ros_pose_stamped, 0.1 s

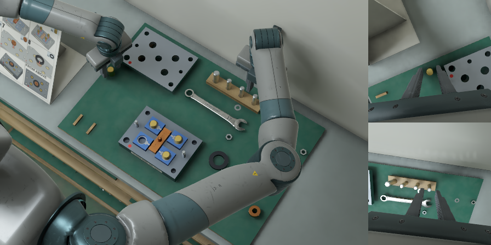R 724 -223 111, 0 0 -100, -1 -100 0, 32. L 573 198 46, 4 18 -98, 96 -26 -1, 39. Base. Camera -10 -527 1658, 32 25 -92, 57 -82 -3
right_pose: {position: {x: 0.7238, y: -0.2231, z: 0.1114}, orientation: {x: 1.000, y: -0.004, z: -0.002, w: 0.000}}
right_gripper: {position: 0.0323}
left_pose: {position: {x: 0.5727, y: 0.1981, z: 0.0455}, orientation: {x: -0.792, y: -0.604, z: -0.069, w: 0.059}}
left_gripper: {position: 0.0394}
base: {forward: 0.0000, left: 0.0000, turn_left: 0.000}

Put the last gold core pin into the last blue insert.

right_pose: {position: {x: 0.7240, y: -0.2227, z: 0.1110}, orientation: {x: 1.000, y: -0.005, z: 0.000, w: 0.000}}
left_pose: {position: {x: 0.5729, y: 0.1983, z: 0.0453}, orientation: {x: -0.792, y: -0.604, z: -0.072, w: 0.057}}
left_gripper: {position: 0.0104}
base: {forward: 0.0002, left: 0.0000, turn_left: 0.000}
